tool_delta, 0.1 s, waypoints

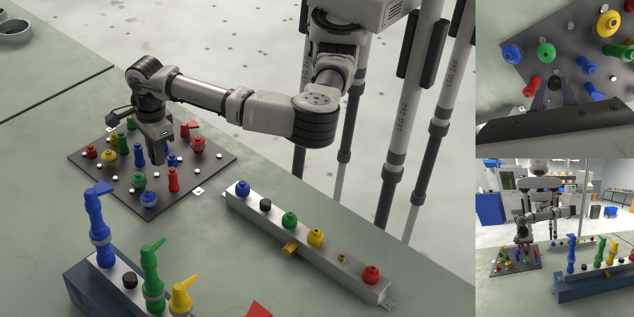R -188 900 991, 1 100 -1, -58 1 81, 24. Base. Camera 966, 0 67 74, 100 0 0

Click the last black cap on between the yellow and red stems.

R485452451500499502478 B500500500
